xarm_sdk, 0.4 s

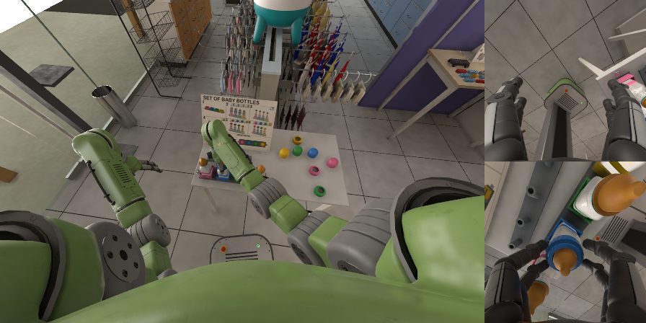R 503 67 131, 0 0 -100, -92 -39 0, 54, tips 19 -35 146, 18 35 146, -18 35 146, -18 -35 146. L 410 397 216, 0 0 -100, 67 -75 0, 126, tips 18 74 147, 18 -74 147, -18 -74 147, -18 74 147. Base. Camera 100 -4 849, 50 -4 -87, -8 -100 0
right.set_servo_cartesian([502.9, 66.5, 130.9, 179.8, 0.0, -66.9])
right.set_gripper_position(364)
right.move_thumb(18.5, -35.1, 146.4)
right.move_index(18.4, 34.8, 146.1)
right.move_middle(-18.4, 35.2, 146.4)
right.move_ring(-18.4, -34.9, 146.4)
left.set_servo_cartesian([410.3, 396.6, 215.9, 179.9, -0.2, 41.7])
left.set_gripper_position(850)
left.move_thumb(18.4, 74.0, 146.6)
left.move_index(18.4, -74.1, 146.5)
left.move_middle(-18.4, -74.1, 146.5)
left.move_ring(-18.4, 74.1, 146.5)
base.move(0.0, 0.0, 0.0)

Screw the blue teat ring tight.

right.set_servo_cartesian([502.7, 65.7, 131.0, 180.2, 0.1, -48.1])
right.set_gripper_position(366)
right.move_thumb(18.5, -34.8, 146.4)
right.move_middle(-18.4, 35.0, 146.5)
right.move_ring(-18.4, -35.6, 146.4)
left.set_servo_cartesian([410.2, 396.6, 216.0, 180.0, -0.2, 41.7])
base.move(-0.1, 0.1, 0.0)
